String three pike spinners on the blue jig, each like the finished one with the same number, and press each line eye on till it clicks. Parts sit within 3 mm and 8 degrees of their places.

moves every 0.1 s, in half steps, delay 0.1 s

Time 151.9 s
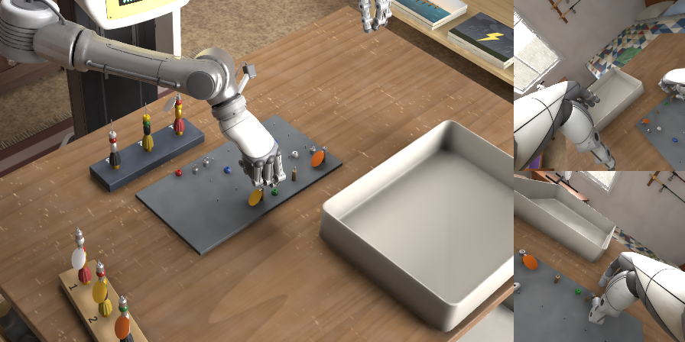C544 R520788540506600503567498426012t516531622i518571623m507547580r490544571e414726566 L559724590500600500444500583104t509510633i525388635m506387635r489387631e578714685

hold
hold
R501510503
R503520503
R503528503
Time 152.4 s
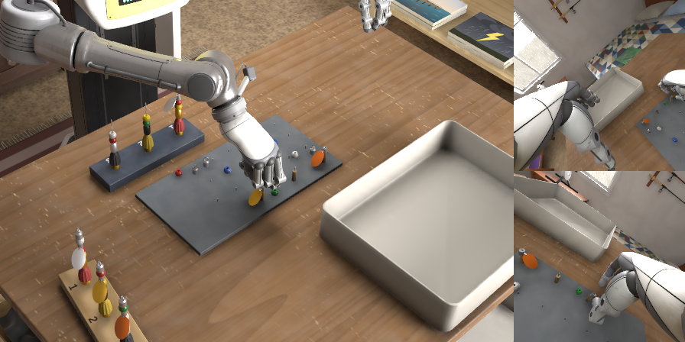C544 R521790540507600503567497426012t516531622i518571623m507547580r490544571e414727566 L559724590500600500444500583104t509510633i525388635m506387635r489387631e578714684

R501532503
R499524502
R499512502e504500501
R499504502
R499502504
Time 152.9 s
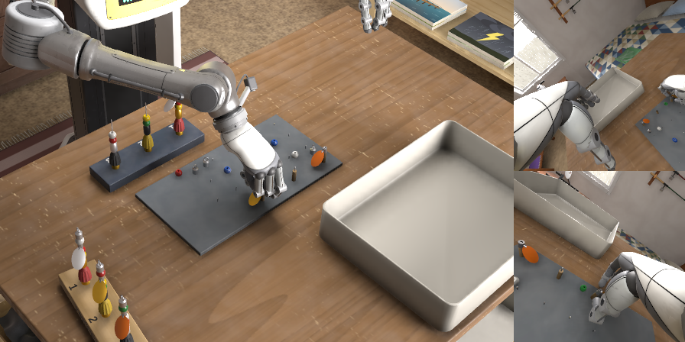C544 R521795540507600503567497426012t516531622i518571623m507547580r490544571e415728566 L559724590500600500444500583104t509510633i525388635m506387635r489387631e578714684

hold
R497502501
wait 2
Rt500502500i500499500
Rt501505500i501496500
hold
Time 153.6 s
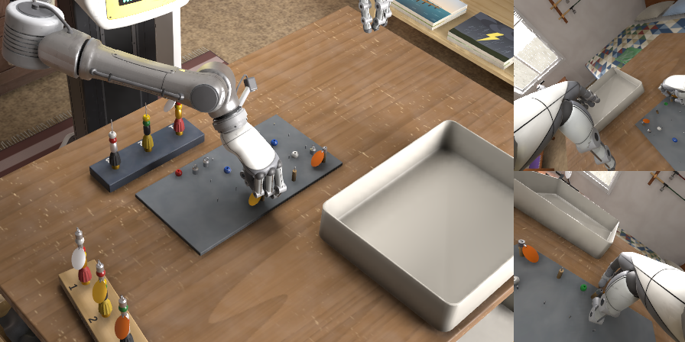C544 R521795540507600503567497426011t517532622i518571623m507547580r490544571e415729566 L559724590500600500444500583104t509510633i525388635m506387635r489387631e578714684

Rt501505500i501495500
Rt501505500i500496500
Rt501505500i500496500
Rt501505500i500496500
Rt501505500i501495500
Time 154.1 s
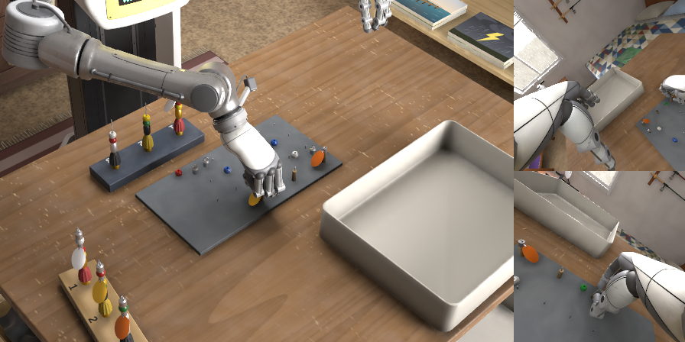C544 R521795540507600503567497426001t518539622i519565624m507547580r490544571e415729566 L559724590500600500444500583104t509510633i525388635m506387635r489387631e578714684

Rt501505500i499500500
Rt500502499i500498499
R499500502m500500498r500500498
R499492502i501496498m500500497r500500497
R497482503t500502499m500500497
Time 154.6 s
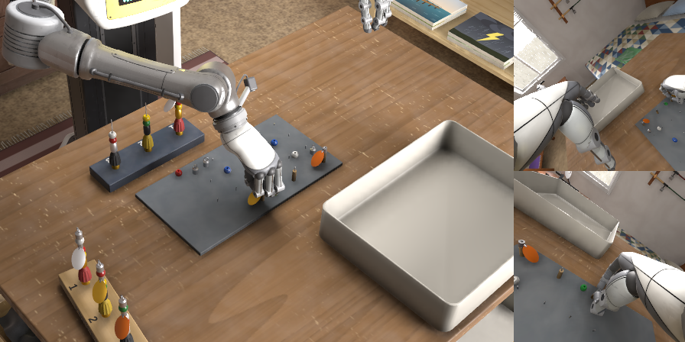C544 R521795540507600503567497426000t518541622i519563624m507547579r490544570e415728566 L559724590500600500444500583104t509510633i525388635m506387635r489387631e578714684

R489464507t500503499m500500497r500501497
R477448513
R454440524
R433440536
R420444543
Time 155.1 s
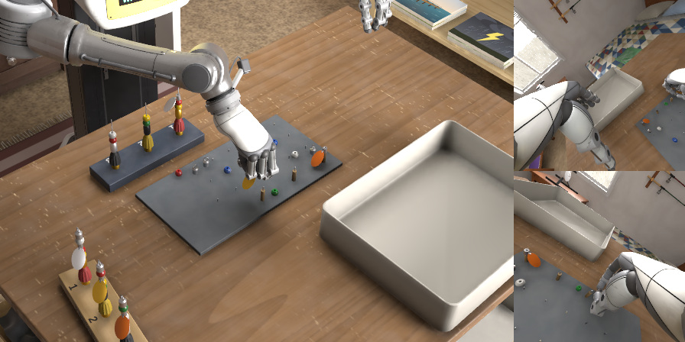C544 R516784542507600502567497426000t518541622i519563623m507547575r490545567e409722567 L559724590500600500444500583104t509510633i525388635m506387635r489387631e578714684

R415452545
R411458546
R411462546e417470520
R410466548e416474524
R409470549e414480528
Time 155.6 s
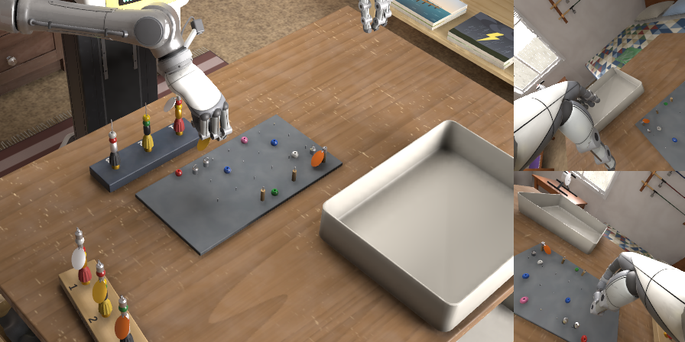C544 R491770555508600502567496426000t518541622i519563623m507547575r490545567e380712572 L559724590500600500444500583104t509510633i525388635m506387635r489387631e578714684

R407474549e413486532
R410478548e416490535
R420486543
R433494536
R456506525
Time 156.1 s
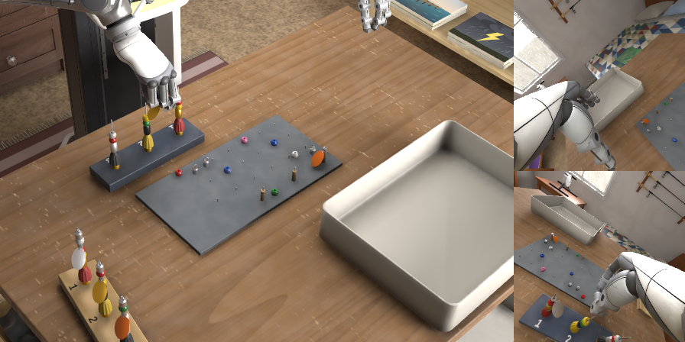C544 R470764566508600502567496426000t518541622i519563623m507547575r490545567e362710579 L559724590500600500444500583104t509510633i525388635m506387635r489387631e578714684

R474514514
R489512507
R497508503
hold
hold
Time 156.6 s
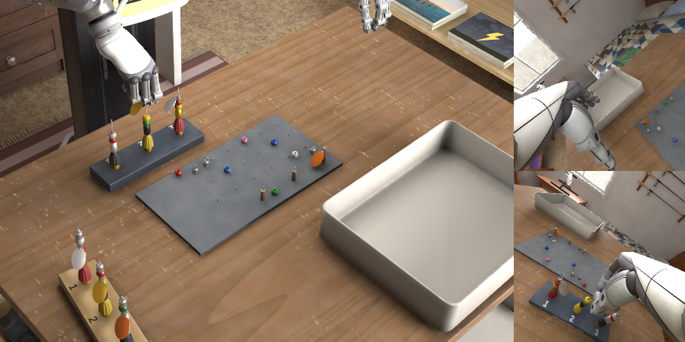C544 R463766569507600503567497426000t518541622i519563623m507547575r490545567e355711583 L559724590500600500444500583104t509510633i525388635m506387635r489387631e578715684

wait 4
R501502504
R500504506
R500506506
R501508504
R501510503
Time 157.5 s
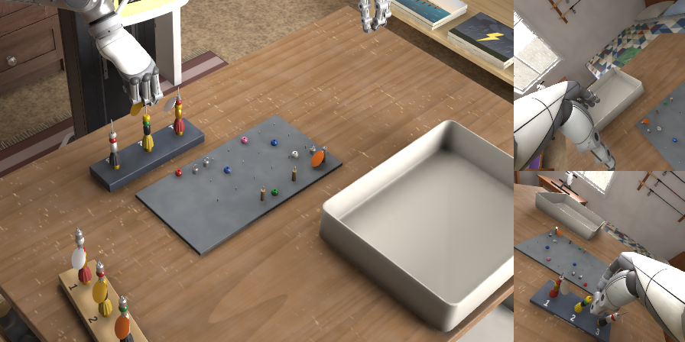C544 R463767570507600503567497426000t518541622i519563623m507547575r490545567e355711582 L559724590500600500444500583104t509510633i525388635m506387635r489387631e578714684

R499508502
R499506502
hold
hold
hold
